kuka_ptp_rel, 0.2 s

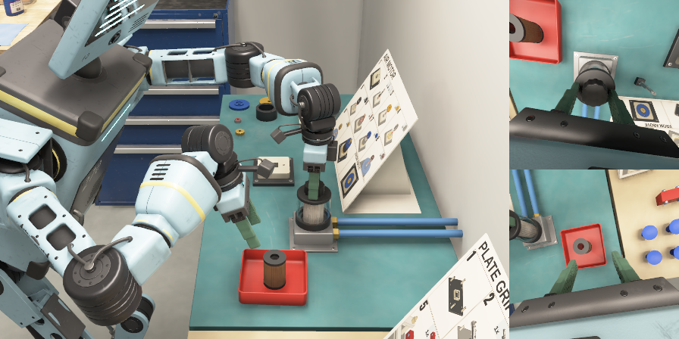R joints 107 45 -65 121 -107 99 61, 495 -181 175, 37 7 -93, 16 -99 -1, 63. L joints 120 10 -87 65 -87 95 56, 592 43 139, -1 -1 -100, -2 100 -1, 53. Torso joints 412. Base. Camera 678 -1134 925, -16 83 -53, 98 18 -1

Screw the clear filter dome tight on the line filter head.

L: PTP_REL {A1 0.13, A2 0.02, A3 -0.25, A4 0.24, A5 -0.04, A6 -0.19, A7 22.97}
